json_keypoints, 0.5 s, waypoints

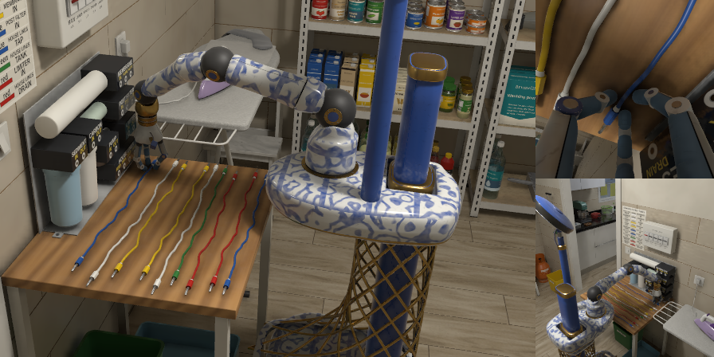R 643 -153 17, 0 -2 -100, 100 0 0, 24, tips 0 -20 147, 17 10 147, -17 10 146. Base. Camera -39 1747 1075, 14 -87 -48, -98 -18 4
{"arm": {"points": [643.1, -150.7, 136.5, 621.5, -152.7, 16.5, 665.1, -152.7, 16.5], "thumb": [0.0, -19.9, 146.6], "index": [17.3, 10.0, 146.5], "middle": [-16.8, 9.8, 146.4]}, "base": [0.0, 0.0, 0.000]}

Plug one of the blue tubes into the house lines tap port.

{"arm": {"points": [643.2, -150.7, 131.7, 624.2, -152.6, 11.7, 662.5, -152.7, 11.8], "thumb": [0.0, -14.9, 146.4], "index": [13.2, 7.8, 146.2], "middle": [-12.9, 7.8, 146.4]}, "base": [0.0, -0.3, 0.000]}
